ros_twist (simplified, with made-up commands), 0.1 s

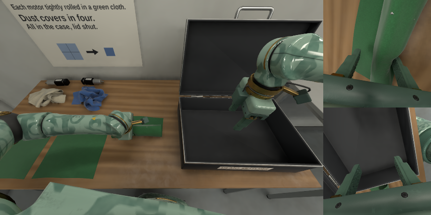R 399 -197 234, 1 1 -100, -100 0 -1, 66. L 414 202 38, 45 8 -89, -88 -14 -46, 64. Base. Head 8 52. Camera 140 11 569, 62 9 -78, 15 -99 0

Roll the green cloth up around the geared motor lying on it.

right_twist: {linear: {x: 0.000, y: 0.000, z: 0.000}, angular: {x: 0.00, y: 0.00, z: 0.00}}
right_gripper: {position: 0.066}
left_twist: {linear: {x: -0.054, y: -0.011, z: 0.027}, angular: {x: 0.00, y: 0.00, z: 0.00}}
left_gripper: {position: 0.067}
cmd_vel: {linear: {x: 0.000, y: 0.000}, angular: {z: 0.00}}
head: {pan: 0.00, tilt: 0.00}
